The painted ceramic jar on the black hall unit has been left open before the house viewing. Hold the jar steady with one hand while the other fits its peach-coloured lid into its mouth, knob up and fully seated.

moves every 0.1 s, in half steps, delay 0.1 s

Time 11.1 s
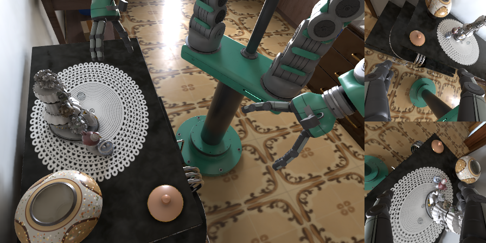C554 R459607390522583449453463420126t500425646i512574647m488574647e478523472 L559601317444583501448464578126t500575645i512426647m488426647e632518363

hold
Rt500498499i500503499m500503499
Rt500490494i500510495m500510495
Rt500481487i500520488m500520488
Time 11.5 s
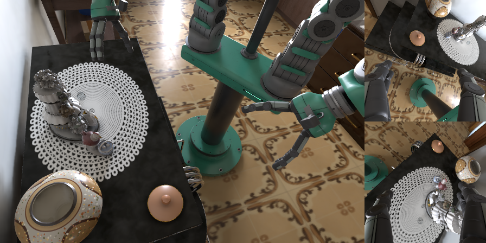C554 R459607390522583449453463420126t500424645i512575646m488575646e478523472 L559601317444583501448464578126t500575645i512426647m488426647e632518363

Rt500476482i500524484m500524484
Rt500481485i500520486m500520486
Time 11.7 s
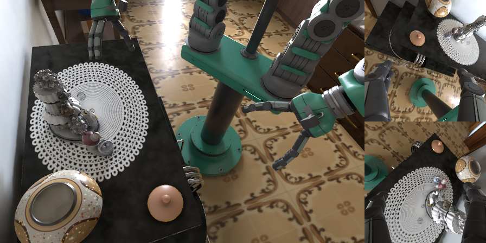C554 R459607390522583449453463420126t500413638i512586640m488586640e478523472 L559601317444583501448464578126t500575645i512426647m488426647e632518363

hold
Rt500496496
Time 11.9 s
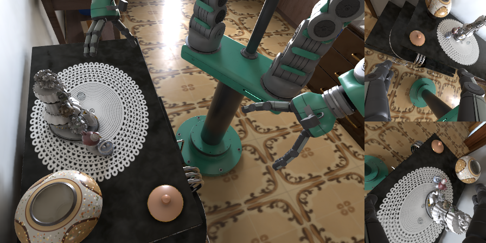C554 R459607390522583449453463420126t500400628i512599631m488599631e478523472 L559601317444583501448464578126t500575645i512426647m488426647e632518363

hold
Lt500499500i500501500m500501500
R498502493500502498500 L496504499t500494500i500506500m500506500
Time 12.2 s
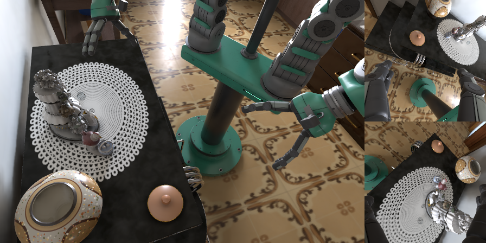C554 R459607390522583449453463420126t500398626i512602629m488602629e478523472 L559601317444583501448464578126t500575645i512426647m488426647e632518363

R494504482499506498500 L492510498498502500500t500488500i500512500m500512500
R490510465495510495500 L486520497494502500500t500488500i500512500m500512500
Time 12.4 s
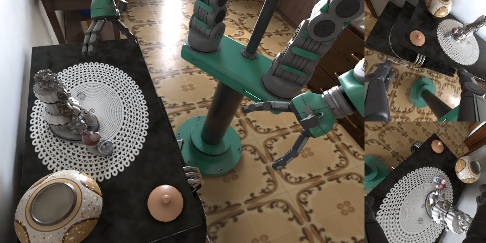C554 R458607390522583449452464420126t500398626i512602629m488602629e477523472 L559601317444583501448464578126t500573646i512428647m488428647e632518363

R485514447494516490500 L481530495491502502500t500490500i500511500m500511500
R478520431493522486500 L473540493489504501500t500493500i500511500m500511500
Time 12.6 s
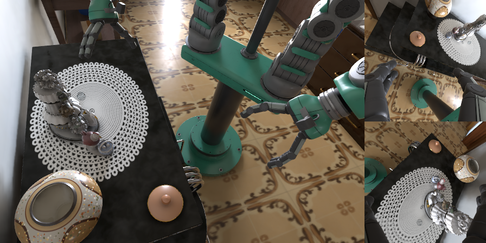C554 R457608386522582447449463423126t500398626i512602629m488602629e476524470 L557603316444583500449466579111t500565646i512437647m488437647e631519362

R476522422492526483500 L465550491487506501500t500495500i500511500m500511500
R477522420490528483500 L459556490485506502500t500495500i500511500m500511500
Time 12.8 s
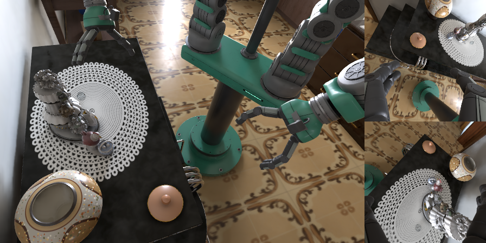C554 R455610379522579443441465428126t500398626i512602629m488602629e473527465 L555607315444583498451469581100t500560646i512443647m488443647e630521361

R475522419489528485500 L456560487481506501500t500494500i500511500m500511500
R474522421489530485500 L456562487479506501500t500493500i500511500m500511500
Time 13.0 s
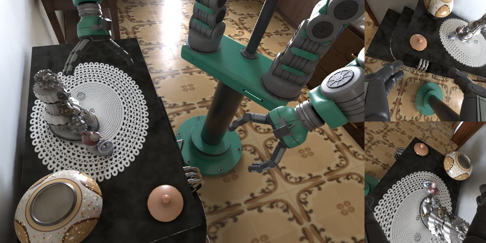C554 R453612370521576439431467435126t500398626i512602629m488602629e469531459 L550613314443582495453473584091t500557646i512449647m488449647e627524358

R478522422490530483500 L455562489481506503500t500492500i500511500m500511500
R478524422488530483500 L456560487481508503500t500491500i500505500m500505500
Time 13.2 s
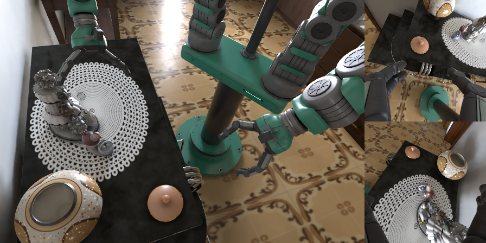C554 R450615361519573434423469444126t500398626i512602629m488602629e467535454 L545620313443582490455479587080t500553646i512456647m488456647e623528355

R480526425488530483500 L454560484479508503500t500491500i500505500m500505500
R482524425490530483500 L454560486479508503500t500491500
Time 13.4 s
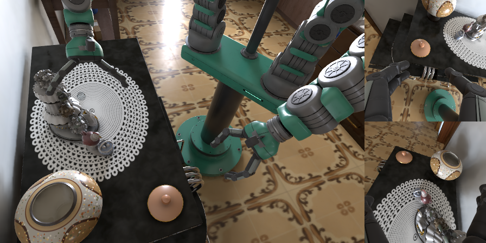C554 R447617352517569430416473454126t500398626i512602629m488602629e465539449 L540627311442580486458485590070t500548646i512461647m488461647e620532352

R482524425490530483500 L454560486479506503500t500501500i500501500m500501500
R482530423490530483500 L453560482479506503500t500495499i500507499m500507499
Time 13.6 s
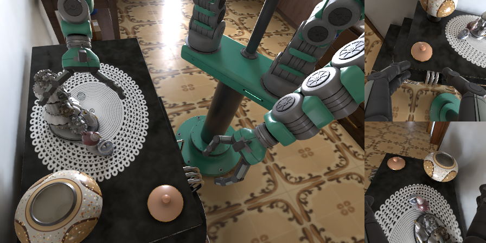C554 R445620344513566426409478464126t500398626i512602629m488602629e464543444 L535633310440578482461491592063t500543646i512463647m488463647e616537349

R483532421489530485500 L453558480479506503500t500498500i500501500m500501500
R485530420489530485500 L455556482481506503500t500496500
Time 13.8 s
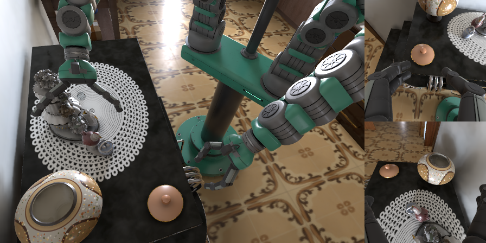C554 R443623336510562422405483475126t500398626i512602629m488602629e463548438 L530640308439576478464498593062t500543646i512464647m488464647e612543345

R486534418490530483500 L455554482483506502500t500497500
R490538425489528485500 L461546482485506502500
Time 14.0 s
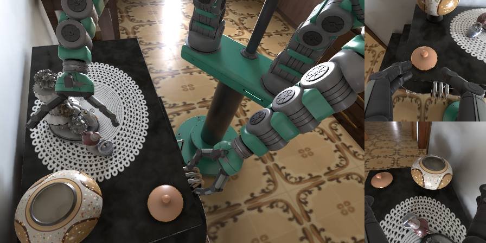C554 R441626327505559419402488486126t500398626i512602629m488602629e463553431 L525646306438574474466504594058t500540646i512465647m488465647e608549341

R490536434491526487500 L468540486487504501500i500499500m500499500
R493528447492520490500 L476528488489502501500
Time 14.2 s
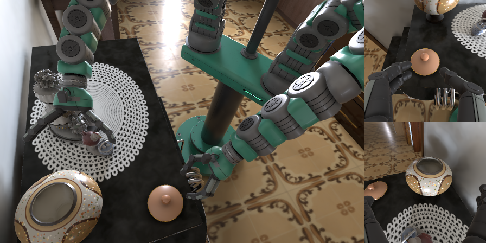C554 R440630318501556417400494496126t500398626i512602629m488602629e464559424 L520651304437572472469509595057t500538646i512464647m488464647e604554338

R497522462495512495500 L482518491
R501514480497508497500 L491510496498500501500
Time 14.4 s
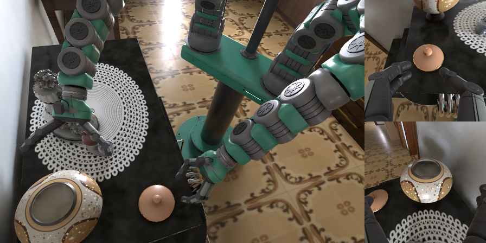C554 R439633312497554416400499503126t500398626i512602629m488602629e466564419 L517655302436571470470513594057t500538646i512464647m488464647e601558337

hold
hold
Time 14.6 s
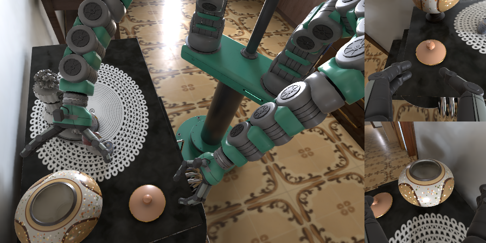C554 R439635309495553416400500506126t500398626i512602629m488602629e466566417 L516656302436570469470513594057t500538646i512464647m488464647e600559336

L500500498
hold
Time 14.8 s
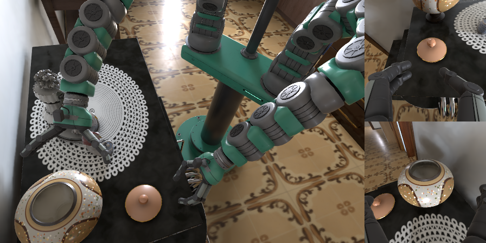C554 R439635309495553415400501507126t500398626i512602629m488602629e467566417 L516656302436570469470514594057t500538646i512464647m488464647e600559336

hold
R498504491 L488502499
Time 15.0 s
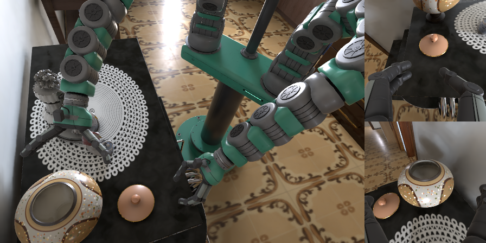C554 R439635309495553415400500507126t500398626i512602629m488602629e467566417 L516656302436570469470514594057t500538646i512464647m488464647e600559336

R498508483 L474504498
R497514472 L456506495
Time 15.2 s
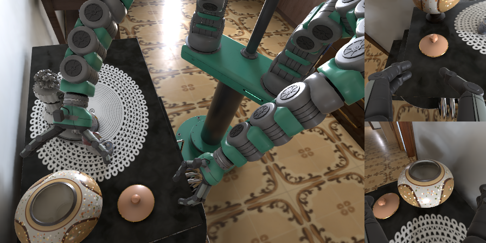C554 R439635309495553415400500507126t500398626i512602629m488602629e467567416 L515656302436570469470513594057t500538646i512464647m488464647e599560336

R497520462 L442510494
R498526458 L425516494
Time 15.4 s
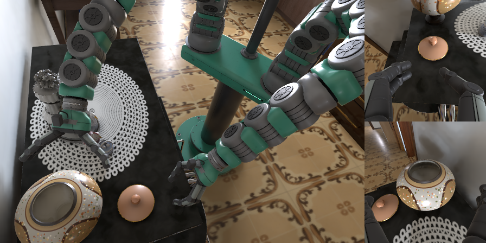C554 R438637306495553415400500506126t500398626i512602629m488602629e468568413 L511657301436570469470514594057t500538646i512464647m488464647e595560336

R500528461 L416518489
R498518467 L419522488
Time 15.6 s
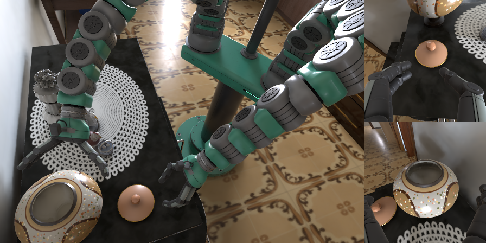C554 R438640301495553415400500506126t500398626i512602629m488602629e469572408 L503659300436570470470513594057t500538646i512464647m488464647e587562336

R500518475 L429526488
R499512481 L445522488
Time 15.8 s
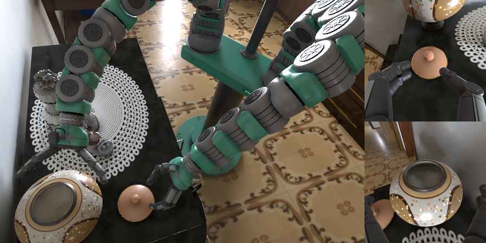C554 R438642297495553415400500506126t500398626i512602629m488602629e471575403 L494661299436571470470513594057t500538646i512464647m488464647e578565336

R498506485 L463520491
L477516492
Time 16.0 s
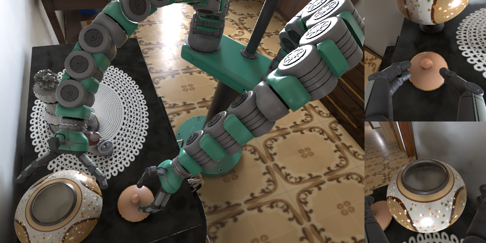C554 R438643295495553415400500506126t500398626i512602629m488602629e471577401 L487663297436570470470513594057t500538646i512464647m488464647e572569336

R500502498 L484514496
L490508498
